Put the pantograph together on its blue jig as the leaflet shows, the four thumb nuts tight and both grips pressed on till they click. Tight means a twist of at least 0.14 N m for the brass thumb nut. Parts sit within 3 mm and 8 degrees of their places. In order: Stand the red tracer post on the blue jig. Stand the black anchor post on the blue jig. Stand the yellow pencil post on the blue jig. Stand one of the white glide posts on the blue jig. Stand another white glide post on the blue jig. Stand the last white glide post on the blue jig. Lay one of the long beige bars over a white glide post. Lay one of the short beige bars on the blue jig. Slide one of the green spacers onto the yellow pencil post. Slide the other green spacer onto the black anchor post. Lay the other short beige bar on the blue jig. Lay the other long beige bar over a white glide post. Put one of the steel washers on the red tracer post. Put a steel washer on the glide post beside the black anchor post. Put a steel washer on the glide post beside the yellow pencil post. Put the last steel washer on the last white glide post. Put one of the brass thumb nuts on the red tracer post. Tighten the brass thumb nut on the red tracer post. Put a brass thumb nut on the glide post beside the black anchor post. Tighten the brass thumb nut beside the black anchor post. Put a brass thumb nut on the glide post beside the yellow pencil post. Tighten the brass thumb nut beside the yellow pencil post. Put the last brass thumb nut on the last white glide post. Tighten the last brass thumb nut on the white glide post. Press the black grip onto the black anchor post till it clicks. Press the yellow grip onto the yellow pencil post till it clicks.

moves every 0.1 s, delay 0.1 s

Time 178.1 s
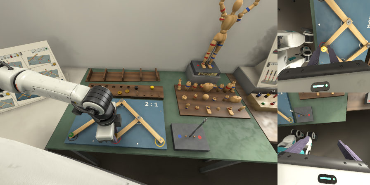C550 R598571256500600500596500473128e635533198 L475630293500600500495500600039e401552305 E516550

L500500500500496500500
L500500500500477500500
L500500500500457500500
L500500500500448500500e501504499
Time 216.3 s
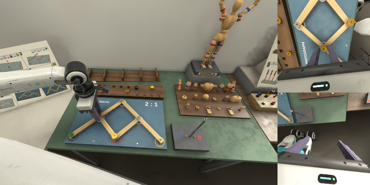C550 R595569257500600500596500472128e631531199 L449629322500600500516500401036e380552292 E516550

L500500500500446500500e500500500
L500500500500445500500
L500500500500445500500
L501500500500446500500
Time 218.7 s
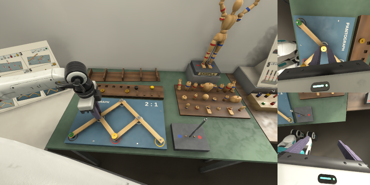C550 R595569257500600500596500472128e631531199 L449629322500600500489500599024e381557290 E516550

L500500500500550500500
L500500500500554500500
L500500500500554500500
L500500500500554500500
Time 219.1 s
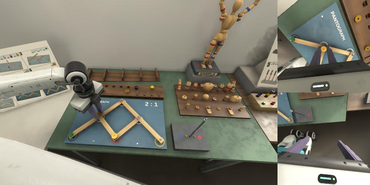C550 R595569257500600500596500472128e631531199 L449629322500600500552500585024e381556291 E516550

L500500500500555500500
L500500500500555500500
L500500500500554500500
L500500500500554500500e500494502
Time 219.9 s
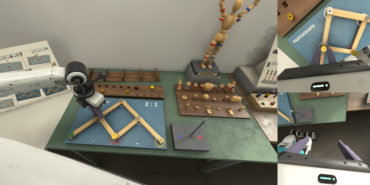C550 R598571256500600500596500473128e635533198 L451630319500600500574500432024e384554289 E516550

L500500500500554500500
L500500500500555500500
L500500500500555500500
L500500500500554500500
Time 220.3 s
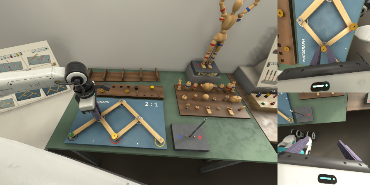C550 R595569257500600500596500472128e631532198 L449629322500600500509500400024e380552292 E516550

L501500500500554500500e500495502
L501500500499555500500
L501500500499555500500
L500500500500554500500
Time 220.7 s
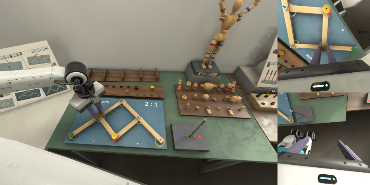C550 R595569257500600500596500472128e631531199 L449629322499600500425499434024e381551293 E516550

L500500500500554499500
L500500500500555500500
L501500500500555500500
L500500500500554500500
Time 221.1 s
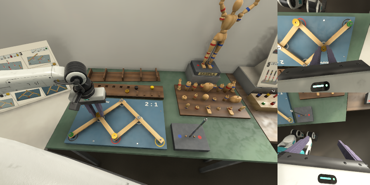C550 R595569257500600500596500472128e631531199 L449629322500600500400500501024e380550292 E516550

L500500500499554500500e500494502
L500500500500555500500
L500500499500542500500
L500500499500520500500
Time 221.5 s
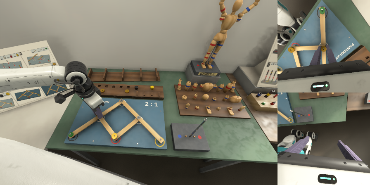C550 R595569257500600500596500472128e631532199 L449629322500600500440500580024e380548293 E516550

hold
hold
L500500500500499500514
L500500500500500500512
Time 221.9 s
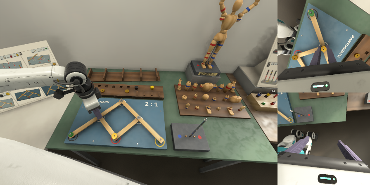C550 R595569257500600500596500472128e631531199 L449629322500600500448500585024e380548293 E516550

hold
hold
hold
hold
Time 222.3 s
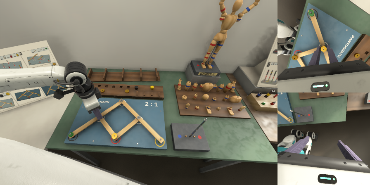C550 R595569257500600500596500472128e631531199 L449629322500600501448500585036e380548293 E516550

L500500500499496500500
L500500500500478500500
L500500500500459500500
L500500500500451500500
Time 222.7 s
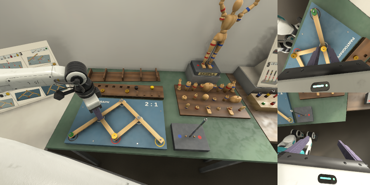C550 R595569257500600500596500472128e631531199 L449629322500600500430500571036e380549293 E516550

L500500500500449500500
L500500500500449500500
L500500500500449500500
L500500500500449500500
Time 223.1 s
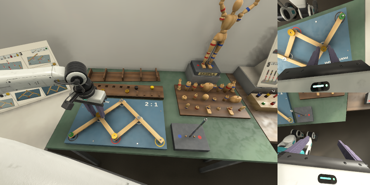C550 R595569257500600500596500472128e631531199 L449629322500600500400500501036e380550293 E516550

L500500500500450500500
L500500500500450500500e499498500
L500500500500449500500
L500500500500449500500
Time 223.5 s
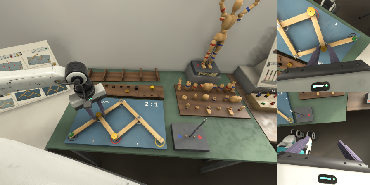C550 R595569257500600500596500472128e631532199 L449629322500600500421500438036e381551292 E516550

L500500500500449500500
L500500500501449500500
L500500500501449500500
L500500500500449500500
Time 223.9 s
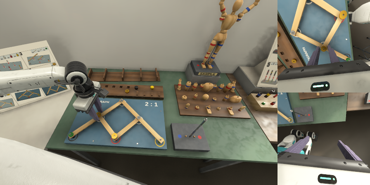C550 R595569257500600500596500472128e631531199 L449629322500600500488500401036e380552292 E516550

L500500500500450500500
L501500500500450500500
L501500500500449500500
L500500500500449500500e499498500
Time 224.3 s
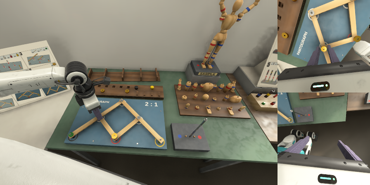C550 R595569257500600500596500472128e631531199 L449629322500600500561500421036e381553292 E516550

L500501500500449500500
L500500500501449500500
L500500500501450500500
L500500500500450500500
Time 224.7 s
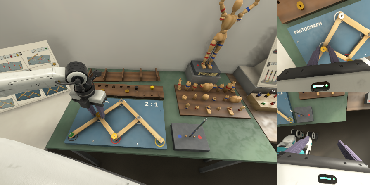C550 R595569257500600500596500472128e631531199 L449629322500600500600500497036e380554291 E516550

L500500500500449500500
L500500500500449500500
L500500500500449500500
L500500500500449500500
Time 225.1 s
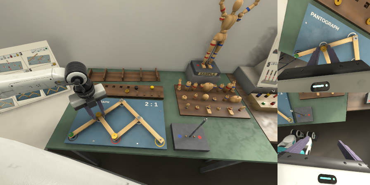C550 R595569257500600500596500472128e631531199 L449629322500600500580500560036e381555291 E516550

L500500500500449500500
L500500500500449500500
L500500500500453500500e500500500
L500500500500471500500
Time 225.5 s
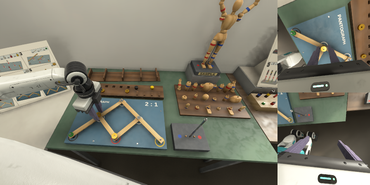C550 R595569257500600500596500472128e631531199 L449629322500600500514500599036e381557290 E516550

hold
hold
L500500500500500500464
hold
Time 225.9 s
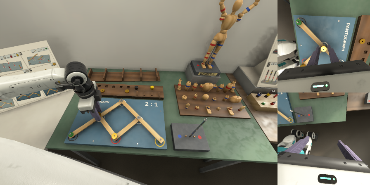C550 R595569257500600500596500472128e631532199 L449629322500600500488500599036e381557290 E516550

hold
hold
hold
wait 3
L500500500500504500500
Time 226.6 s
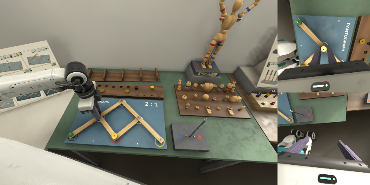C550 R595569257500600500596500472128e631532199 L449629322500600500488500599024e381557290 E516550

L500500500500523500500
L500500500500544500500
L500500500500553500500
L500500500500554500500
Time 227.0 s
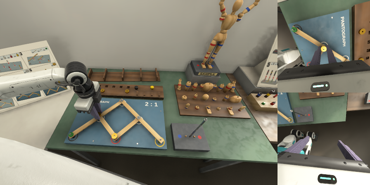C550 R595569257500600500596500472128e631532199 L449629322500600500523500597024e381556290 E516550

L500500500500554500500
L500500500500555500500
L500500500500555500500
L500500500500554500500e500495502
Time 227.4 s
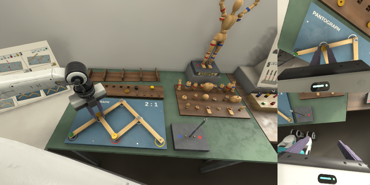C550 R595569257500600500596500472128e631532199 L449629322500600500587500549024e381555291 E516550

L500500500500554500500
L500500500500555500500
L500500500500555500500
L500500500500554500500
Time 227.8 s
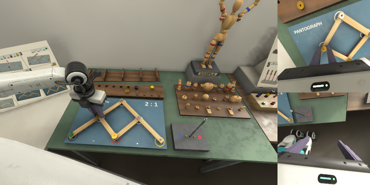C550 R595569257500600500596500472128e631531199 L449629322500600500591500458024e381554292 E516550

L500500500500554500500
L500500500500554500500
L500500500500555500500e500494502
L501500500499555500500
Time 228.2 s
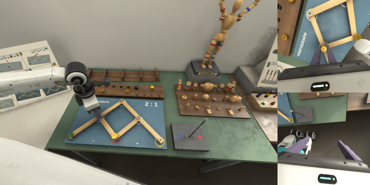C550 R595569257500600500596500472128e631532199 L448629322499600500530501405024e380552292 E516550

L501500500499554500500
L500500500500554499500
L500500500500555499500
L501500500500555500500
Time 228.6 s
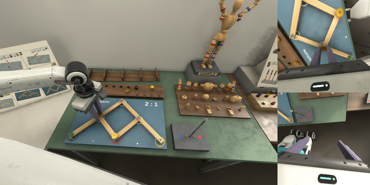C550 R595569257500600500596500472128e631531199 L448629322500600500459500409024e380551292 E516550

L500500500500555501500
L500500500500555500500
L500500500500555500500
L500500501500555500500e501495502
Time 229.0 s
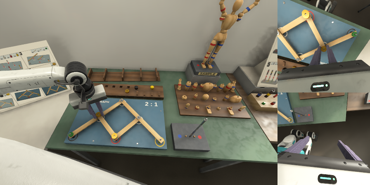C550 R595569257500600500596500472128e631531199 L449629322500600500405500469024e380551292 E516550

L500500500500555500500
L500500500500555500500
L500500500500556500500
L500500500500552500515
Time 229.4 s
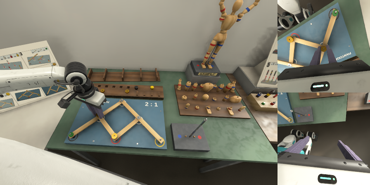C550 R598571256500600500596500473128e635533198 L451630319500600500412500548024e383550290 E516550

L500500500500532500511
L500500500500512501500
hold
L500500500500500500500
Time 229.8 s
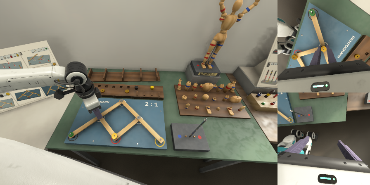C550 R598571256500600500596500473128e635533198 L451630320500600500446500584023e384550290 E516550

hold
L500500500500496500500
L500500500500477500500
L500500500500456500500
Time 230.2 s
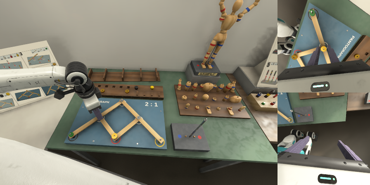C550 R598571256500600500596500473128e635533198 L451630320500600500444500583035e384550290 E516550

L500501500500447500500
L500500500501446500500e498499499
L500500500500446500500
L500500500500446500500
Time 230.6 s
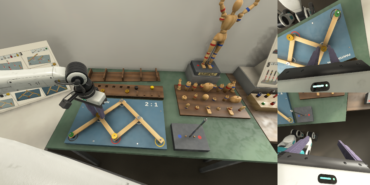C550 R595569257500600500596500472128e631532199 L449629322500600500403500525035e381550293 E516550

L500500500500446500500
L500500500500449500500
L500500500500469500500
L500500500500490500500
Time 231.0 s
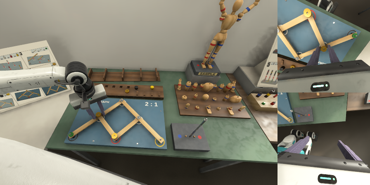C550 R595569257500600500596500472128e631531199 L449629322500600500415500447035e381551293 E516550

hold
hold
L500490500500499499500
L502480502499498499500
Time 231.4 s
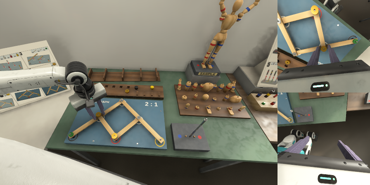C550 R595569257500600500596500472128e631531199 L449629322500600500421500439035e381551293 E516550

L509475510497495498500
L516475520495492496500
L523479529494490495500
L528485535494488494500e525500524
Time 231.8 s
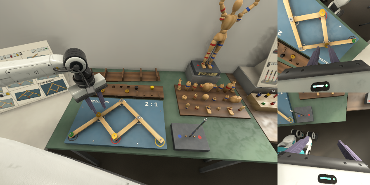C550 R595569257500600500596500472128e631531199 L454618328505600495427500432035e386550298 E516550

L531492539494488493500
L531497540495488493500
L531502540496488493500
L531506540496488493500
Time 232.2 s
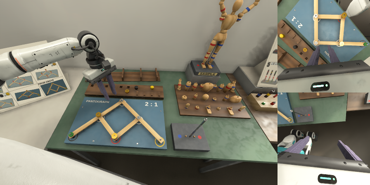C550 R595569257500600500596500472128e631531199 L466615343515598488439499421035e396551306 E516550

L531513539497488492500
L528519537497488492500
L521525528498490493500
L514527518499492495500
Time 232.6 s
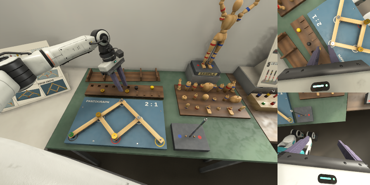C550 R595569257500600500596500472128e631531199 L479620360528595484454499411035e411555313 E516550

L506523509500494497500
L501517503
L499510501
L500505500
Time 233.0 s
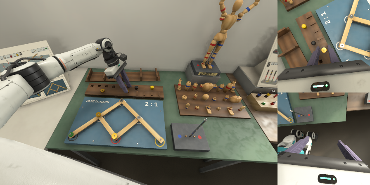C550 R595569257500600500596500472128e631531199 L483629365535593485462499407035e416559314 E516550

L500502500
hold
hold
L499507501
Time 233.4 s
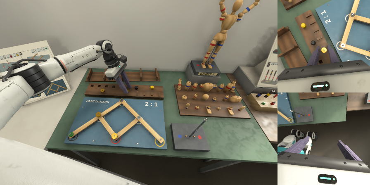C550 R595569257500600500596500472128e631531199 L483630365534593486462500408035e416560314 E516550

L499513501
L500510500
L500504501
hold
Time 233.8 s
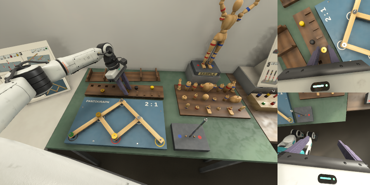C550 R595569257500600500596500472128e631531198 L483634365534593486462500408035e417561313 E516550

L500501500
L500500500500500500465
L500500500
hold
hold
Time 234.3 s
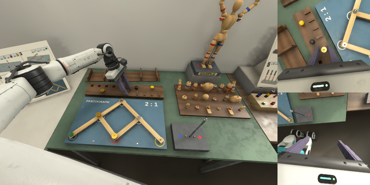C550 R595569257500600500596500472128e631531199 L482634365534593486462500407027e417561313 E516550

hold
hold
L501490500
L501479499
L501469497
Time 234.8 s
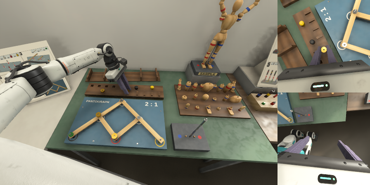C550 R595569257500600500596500472128e631531199 L483631365534593486462500407023e416560314 E516550

L502465491
L508468478
L513476465
L515484458
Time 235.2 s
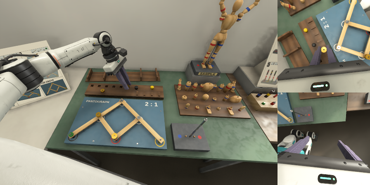C550 R595569257500600500596500472128e631531199 L485619360534593486462500407023e412556313 E516550

L516491455
L517496453
L517499453
L517503454
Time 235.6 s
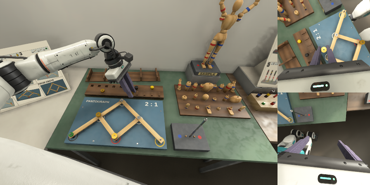C550 R595569257500600500596500472128e631531199 L492614341534593487462500407023e405556310 E516550

L517508455
L514514463
L510517474
L505517486
